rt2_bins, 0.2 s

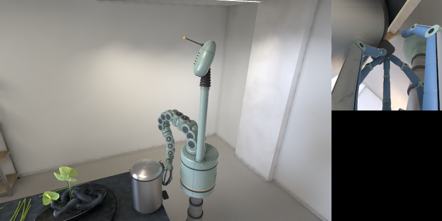R 273 69 926, 3 40 -91, -88 -42 -21, 10, tips 0 -11 191, 56 -18 192, 7 9 191, -7 9 191, -10 -3 191. Camera -286 1285 2181, 38 -84 -38, -91 -41 -1

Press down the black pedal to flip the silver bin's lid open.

0 111 141 122 135 135 131 241 128 128 128 128 128 128 128 128 128 128 128 128 128 128 128
